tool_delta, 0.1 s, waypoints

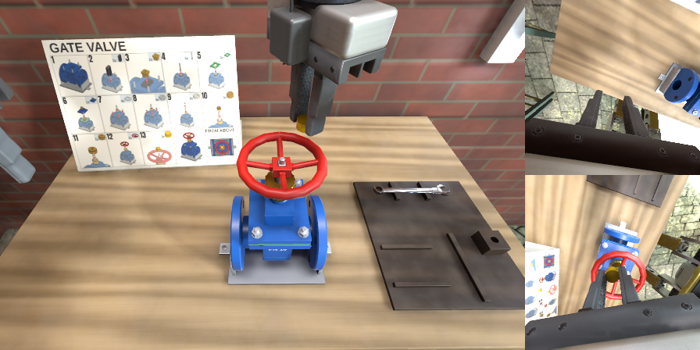R 52 177 247, 0 100 0, 51 0 -86, 21. L -284 201 182, 0 100 0, 99 0 17, 33. Base. Head 0 49. Camera 475, 0 75 66, 100 0 0

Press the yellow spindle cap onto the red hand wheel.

R467504501500499500490 L500500499 B500500500 E498500
